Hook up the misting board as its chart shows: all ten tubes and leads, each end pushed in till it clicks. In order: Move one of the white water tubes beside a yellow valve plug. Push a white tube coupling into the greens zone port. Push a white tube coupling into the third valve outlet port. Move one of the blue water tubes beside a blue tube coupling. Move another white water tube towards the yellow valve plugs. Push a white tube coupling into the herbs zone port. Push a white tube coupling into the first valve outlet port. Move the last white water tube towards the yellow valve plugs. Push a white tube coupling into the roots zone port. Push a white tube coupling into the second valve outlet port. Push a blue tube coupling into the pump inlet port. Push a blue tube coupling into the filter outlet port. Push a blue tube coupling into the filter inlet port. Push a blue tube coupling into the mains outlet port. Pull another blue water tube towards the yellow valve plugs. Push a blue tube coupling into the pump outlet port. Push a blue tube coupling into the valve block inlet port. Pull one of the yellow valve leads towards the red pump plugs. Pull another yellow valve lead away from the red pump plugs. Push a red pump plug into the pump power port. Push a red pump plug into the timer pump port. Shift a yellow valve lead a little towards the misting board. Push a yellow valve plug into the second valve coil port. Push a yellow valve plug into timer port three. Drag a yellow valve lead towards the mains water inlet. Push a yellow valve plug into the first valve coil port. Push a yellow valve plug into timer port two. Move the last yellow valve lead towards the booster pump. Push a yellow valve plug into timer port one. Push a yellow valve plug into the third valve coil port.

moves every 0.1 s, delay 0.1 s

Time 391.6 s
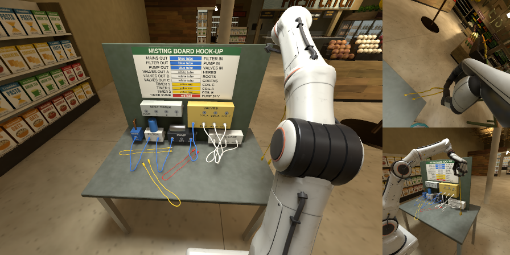C535 R614565389501599486599501514000t523557656i527573657m509564589r486562579l469559572e555541298

R514520509
R505518505
R472521499
R437526493
R419528490
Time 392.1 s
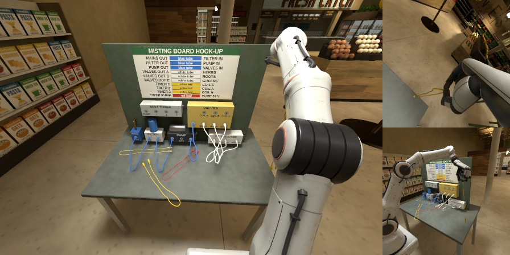C535 R611577392501599487599500514000t523557656i527573657m509564589r486562579l469559572e550538292

R413531489500501499500
R403535488
R396539486
R398542485
R402550485
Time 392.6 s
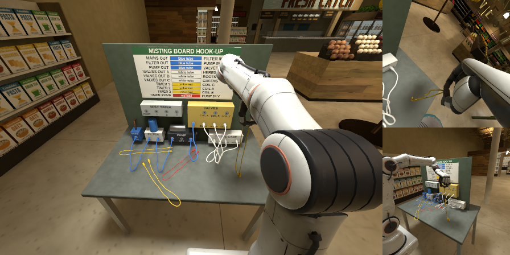C535 R561596385504599488599497513000t523557656i527573657m509564589r486562579l469559572e539534281

R408560486
R418567487
R426572487
R437574489
R448576490
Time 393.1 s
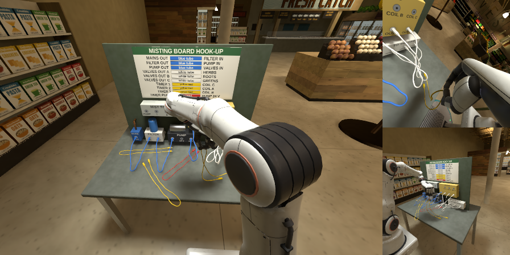C535 R516630378504599487599497513000t523557656i527573657m509564589r486562579l469559572e526539291

R458576491
R466576492
R475573494
R482571495
R487564496
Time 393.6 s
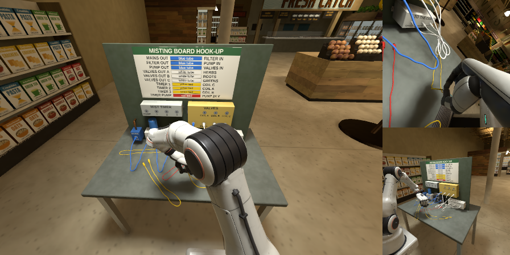C535 R496671374504599486599498513000t523558656i527573657m509564589r486562579l469559572e510552305

R493553496
R497542497
R499533498
R500521499
R501509499
